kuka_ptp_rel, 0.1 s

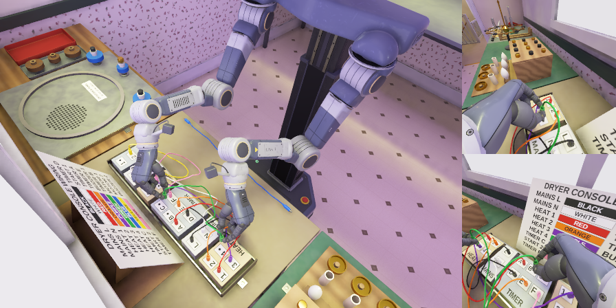R joints -13 54 12 52 24 -74 1, 664 2 150, -17 51 -84, 97 24 -5, 0, tips 14 38 124, 16 58 126, 7 45 63, -10 43 56, -22 42 51. L joints -9 36 -8 80 -38 -93 106, 621 212 136, 55 -4 -84, -4 -100 2, 0, tips 14 -37 123, 16 -59 125, 7 -44 64, -10 -42 57, -21 -41 53. Torso joints 574. Base. Camera 883 437 920, -47 -41 -78, -71 70 7

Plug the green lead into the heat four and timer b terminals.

R: PTP_REL {A1 -0.05, A2 -0.03, A3 0.14, A4 -2.24, A5 0.29, A6 1.87, A7 -0.80}
L: PTP_REL {A1 -0.09, A2 -0.73, A3 -0.03, A4 -0.88, A5 -0.23, A6 1.17, A7 1.34}
